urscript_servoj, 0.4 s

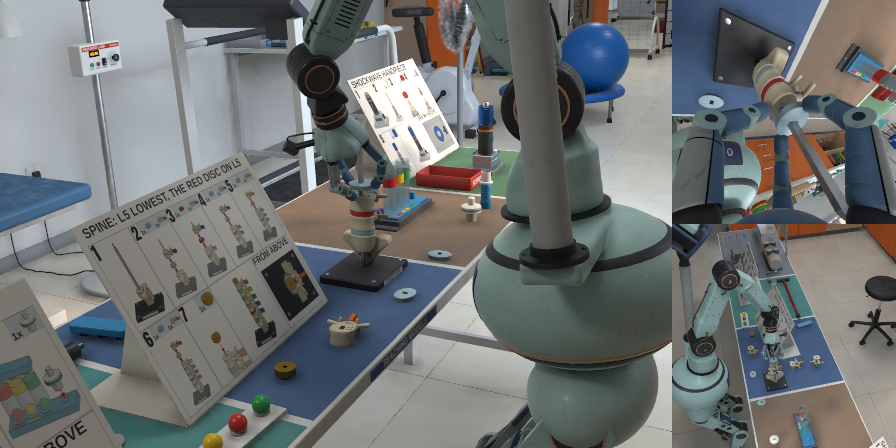R joints -11 13 131 -40 45 141, 316 -45 181, -7 -45 -89, -11 -88 46, 42, tips 0 -25 145, 30 13 146, -27 12 145. Torso joints 272. Base. Camera -329 1204 590, 46 -83 -32, -88 -47 -5
servoj([-0.1933, 0.2305, 2.2864, -0.6959, 0.7880, 2.4672])
rq_move(180)
set_thumb([0.000, -0.025, 0.145])
set_index([0.030, 0.013, 0.146])
set_middle([-0.027, 0.012, 0.145])
set_torso([0.272])
set_base([0.000, 0.000, 0.0000])

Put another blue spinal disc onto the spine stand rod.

servoj([-0.1918, 0.2544, 2.2958, -0.7198, 0.7569, 2.4982])
rq_move(207)
set_index([0.021, 0.012, 0.144])
set_middle([-0.021, 0.012, 0.144])
set_base([0.000, 0.000, -0.0001])
